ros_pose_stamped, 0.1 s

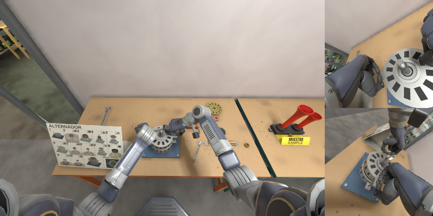R 480 -73 117, 0 -1 -100, 7 100 -1, 0, tips 17 35 106, 19 57 108, 7 43 69, -10 41 61, -21 40 56. L 477 92 118, -1 0 -100, -94 -35 1, 0, tips 18 -34 106, 19 -56 108, 7 -44 70, -10 -40 62, -21 -40 56. Base. Head 0 50. Camera 111 -1 810, 64 0 -77, 0 -100 0
right_pose: {position: {x: 0.4796, y: -0.0726, z: 0.1173}, orientation: {x: -0.035, y: -0.999, z: 0.004, w: 0.002}}
right_gripper: {position: 0.0002}
right_thumb: {thumb_x: 0.0169, thumb_y: 0.0348, thumb_z: 0.1056}
right_index: {index_x: 0.0186, index_y: 0.0566, index_z: 0.1080}
right_middle: {middle_x: 0.0067, middle_y: 0.0434, middle_z: 0.0686}
right_ring: {ring_x: -0.0099, ring_y: 0.0409, ring_z: 0.0614}
right_little: {little_x: -0.0209, little_y: 0.0400, little_z: 0.0557}
left_pose: {position: {x: 0.4770, y: 0.0920, z: 0.1178}, orientation: {x: 0.821, y: -0.571, z: -0.006, w: 0.004}}
left_gripper: {position: 0.0004}
left_thumb: {thumb_x: 0.0183, thumb_y: -0.0344, thumb_z: 0.1060}
left_index: {index_x: 0.0191, index_y: -0.0559, index_z: 0.1077}
left_middle: {middle_x: 0.0067, middle_y: -0.0437, middle_z: 0.0697}
left_ring: {ring_x: -0.0095, ring_y: -0.0401, ring_z: 0.0617}
left_little: {little_x: -0.0208, little_y: -0.0398, little_z: 0.0557}
base: {forward: 0.0000, left: 0.0000, turn_left: 0.000}
head: {pan: 0.001, tilt: 0.872}

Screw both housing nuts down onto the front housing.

right_pose: {position: {x: 0.4785, y: -0.0736, z: 0.1157}, orientation: {x: -0.230, y: -0.973, z: 0.003, w: 0.001}}
right_gripper: {position: 0.0000}
right_thumb: {thumb_x: 0.0183, thumb_y: 0.0413, thumb_z: 0.1030}
right_index: {index_x: 0.0200, index_y: 0.0492, index_z: 0.1045}
right_middle: {middle_x: 0.0066, middle_y: 0.0439, middle_z: 0.0667}
right_ring: {ring_x: -0.0101, ring_y: 0.0416, ring_z: 0.0596}
right_little: {little_x: -0.0210, little_y: 0.0400, little_z: 0.0537}
left_pose: {position: {x: 0.4773, y: 0.0928, z: 0.1164}, orientation: {x: 0.692, y: -0.722, z: -0.002, w: 0.003}}
left_gripper: {position: 0.0000}
left_thumb: {thumb_x: 0.0183, thumb_y: -0.0419, thumb_z: 0.1024}
left_index: {index_x: 0.0201, index_y: -0.0483, index_z: 0.1041}
left_middle: {middle_x: 0.0067, middle_y: -0.0437, middle_z: 0.0668}
left_ring: {ring_x: -0.0095, ring_y: -0.0406, ring_z: 0.0587}
left_little: {little_x: -0.0206, little_y: -0.0398, little_z: 0.0546}
base: {forward: 0.0000, left: 0.0001, turn_left: 0.000}
